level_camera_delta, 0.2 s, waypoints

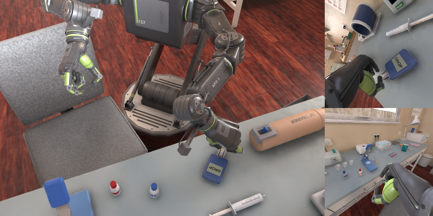R -207 535 527, 43 81 -40, -56 -11 -82, 21, tips 17 22 106, 16 73 108, 6 44 74, -10 41 66, -22 40 59. L 184 699 436, 14 96 25, -92 4 38, 5, tips 18 -33 107, 18 -62 108, 6 -44 74, -10 -40 66, -21 -40 59. Camera 720, 0 76 65, 100 1 0

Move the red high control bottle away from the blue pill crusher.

R500500500t500499500i500500500m500500500r500500500l500500499 L500493500500500500501t500500500i500500500m500500500r500500499l500500500
